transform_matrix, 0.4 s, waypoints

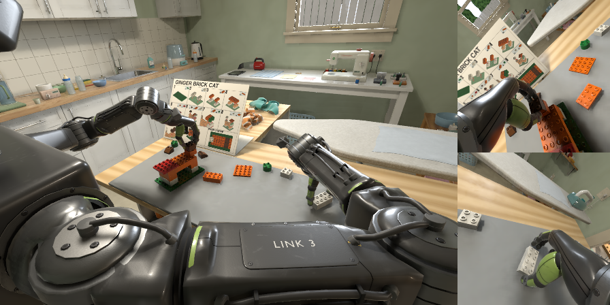R 548 -364 37, 1 0 -100, 86 -51 1, 69, tips 15 6 125, 24 90 126, 6 90 125, -10 40 66, -21 39 59. L 522 103 116, 4 1 -100, -99 15 -4, 25, tips 14 -29 123, 23 -69 125, 6 -69 125, -10 -43 56, -22 -42 51. Base. Camera 0 -407 490, 72 47 -51, 52 -86 -6
right matrix: 0.511 0.859 0.011 0.548 0.859 -0.511 -0.005 -0.364 0.002 0.012 -1.000 0.037; gripper: 0.069; thumb: 0.015 0.006 0.125; index: 0.024 0.090 0.126; middle: 0.006 0.090 0.125; ring: -0.010 0.040 0.066; little: -0.021 0.039 0.059
left matrix: -0.151 -0.988 0.041 0.522 -0.988 0.151 0.009 0.103 -0.015 -0.039 -0.999 0.116; gripper: 0.025; thumb: 0.014 -0.029 0.123; index: 0.023 -0.069 0.125; middle: 0.006 -0.069 0.125; ring: -0.010 -0.043 0.056; little: -0.022 -0.042 0.051
base: 0.000 0.000 0.000

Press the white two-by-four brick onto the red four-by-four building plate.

right matrix: 0.511 0.859 0.013 0.548 0.859 -0.511 -0.004 -0.364 0.003 0.013 -1.000 0.032; gripper: 0.059; thumb: 0.015 0.011 0.124; index: 0.024 0.085 0.126; middle: 0.006 0.083 0.125; ring: -0.010 0.040 0.067; little: -0.021 0.039 0.060
left matrix: -0.151 -0.988 0.038 0.524 -0.988 0.151 0.010 0.104 -0.016 -0.036 -0.999 0.114; gripper: 0.011; thumb: 0.019 -0.064 0.107; index: 0.021 -0.051 0.119; middle: 0.005 -0.052 0.118; ring: -0.011 -0.043 0.056
